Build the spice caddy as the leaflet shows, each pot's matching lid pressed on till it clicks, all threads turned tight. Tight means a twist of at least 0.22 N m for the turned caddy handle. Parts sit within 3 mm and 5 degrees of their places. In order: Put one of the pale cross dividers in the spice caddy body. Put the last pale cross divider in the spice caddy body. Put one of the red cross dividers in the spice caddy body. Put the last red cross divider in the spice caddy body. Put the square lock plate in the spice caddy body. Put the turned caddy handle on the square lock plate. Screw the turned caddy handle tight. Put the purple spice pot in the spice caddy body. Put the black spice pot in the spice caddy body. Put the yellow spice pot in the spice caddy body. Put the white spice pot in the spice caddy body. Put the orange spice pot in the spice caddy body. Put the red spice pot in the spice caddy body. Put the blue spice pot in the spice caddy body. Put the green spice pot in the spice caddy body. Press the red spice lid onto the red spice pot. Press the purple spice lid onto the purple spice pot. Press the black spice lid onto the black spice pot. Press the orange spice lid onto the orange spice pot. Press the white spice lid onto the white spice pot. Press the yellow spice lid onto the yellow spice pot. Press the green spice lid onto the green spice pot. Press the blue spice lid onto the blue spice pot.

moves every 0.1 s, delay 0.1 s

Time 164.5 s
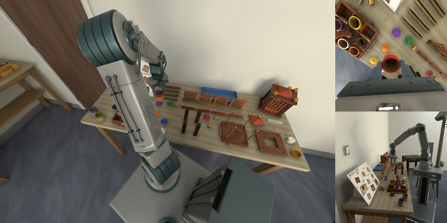C552 R484637393501600500585499553050e468531321 E445552

R445505513
R446507512
R445509511
R445510512
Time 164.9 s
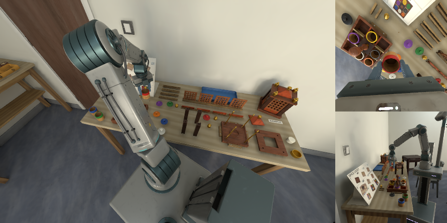C552 R461639399501600500585499552050e457536323 E445552

R446513511
R447517510e471523509
R450522510
R452527509
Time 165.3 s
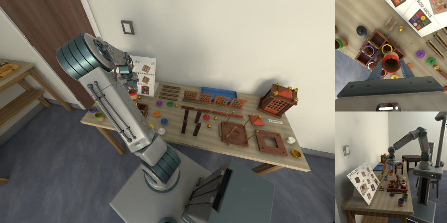C552 R441644403501600500585499553050e446545326 E445552

R462533508
R473537505
R485531503
R494521501
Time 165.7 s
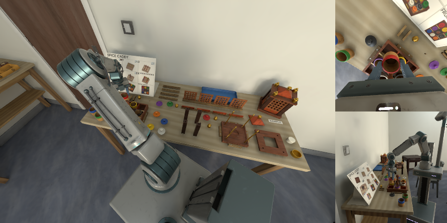C552 R422658407501600500585499553050e436556331 E445552

R499509500
hold
hold
R501500500
hold
